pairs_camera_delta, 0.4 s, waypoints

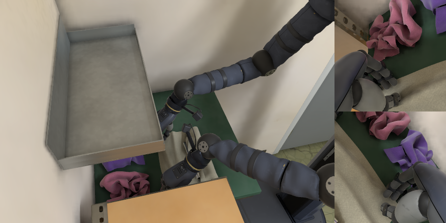R -20 106 961, 0 65 76, -83 43 -36, 9, tips 15 37 123, 21 59 125, 4 63 125, -12 61 121, -28 63 109. L 18 248 841, -1 65 76, 90 -33 29, 13, tips 15 -34 124, 21 -60 125, 4 -63 125, -13 -62 122, -28 -64 109. Camera 818, -1 -64 -76

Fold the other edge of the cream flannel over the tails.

R: position x=+0 y=+2 z=+4 rotation rx=+0.2 ry=+0.3 rz=-0.3 grip=+6 thumb thumb_x=+0 thumb_y=-5 thumb_z=+2 index index_x=+0 index_y=+5 index_z=+2 middle middle_x=+0 middle_y=-3 middle_z=+1 ring ring_x=+0 ring_y=+1 ring_z=+0 little little_x=+0 little_y=+1 little_z=+0 | L: position x=+1 y=+3 z=+5 rotation rx=+0.3 ry=+0.4 rz=-0.4 grip=+4 thumb thumb_x=+0 thumb_y=+3 thumb_z=+1 index index_x=+0 index_y=-3 index_z=+1 middle middle_x=+1 middle_y=+3 middle_z=+0 ring ring_x=+0 ring_y=+0 ring_z=+0 little little_x=+0 little_y=+0 little_z=+0
